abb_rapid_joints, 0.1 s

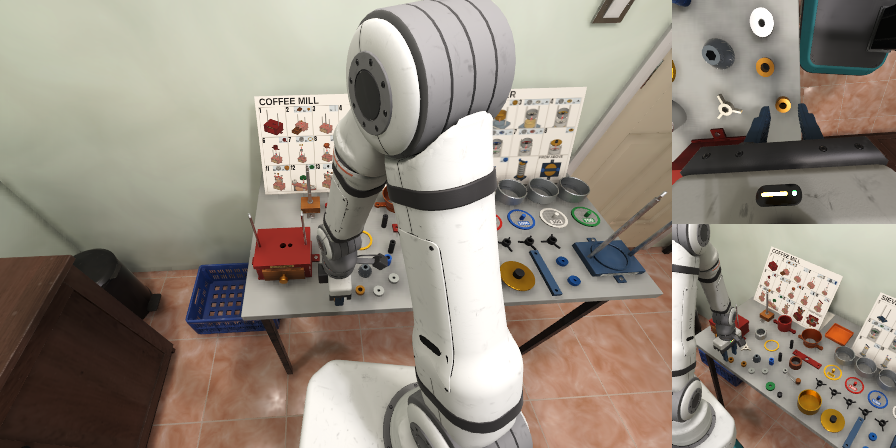R joints -33 25 140 0 14 114, 339 179 48, 0 0 -100, -99 -14 0, 38. Torso joints 485. Base. Camera -1 156 731, 63 5 -78, 8 -100 0
MoveAbsJ [-32.6,25.4,140.5,0.1,14.2,114.3], vmax, fine, tool0;
g_MoveTo 38.1;
Set_torso [485.2];
Set_base [0.0,0.0,0.0];

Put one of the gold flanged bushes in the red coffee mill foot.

MoveAbsJ [-32.5,28.8,140.4,0.2,10.9,114.2], vmax, fine, tool0;
Set_base [-0.1,0.0,0.0];
